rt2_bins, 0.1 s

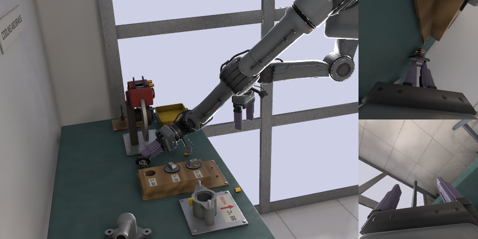R 391 30 70, 0 0 -100, 0 100 0, 94. L 617 381 38, 42 83 -37, -17 47 86, 13. Base. Camera -227 1343 715, 53 -75 -40, -83 -55 -7

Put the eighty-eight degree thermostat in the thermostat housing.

0 128 128 128 128 128 128 0 128 128 134 128 128 128 232 128 128 128
